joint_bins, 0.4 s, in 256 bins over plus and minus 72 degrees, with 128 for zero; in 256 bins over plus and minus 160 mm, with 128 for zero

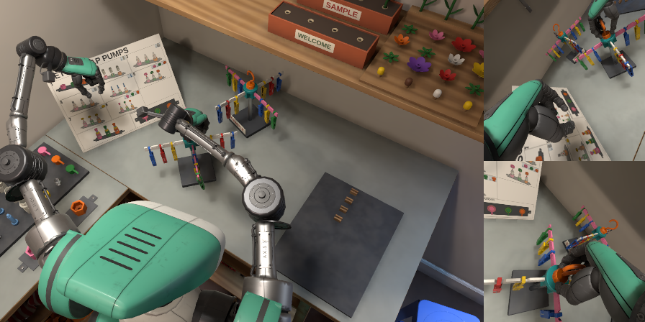R joints 117 -12 -94 58 71 -78 70, 585 186 205, 0 0 -100, 100 5 0, 20, tips 14 31 123, 22 67 125, 3 64 125, -13 60 122, -27 61 109. L joints 124 60 -91 43 117 -91 -57, 576 499 291, 0 0 -100, -71 71 0, 9, tips 15 -30 124, 15 -65 126, 7 -43 74, -10 -41 66, -22 -39 60. Torso joints 179. Base. Camera -103 -246 1181, 54 20 -82, 35 -94 0

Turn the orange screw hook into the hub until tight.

126 123 132 122 122 120 136 12 128 128 128 128 128 128 128 128 128 128 128 128 128 128 128 128 128 128 128 128 128 128 25 128 128 128 128 128 128 128 128 128 128 128 128 128 128 128 128 128 128 128
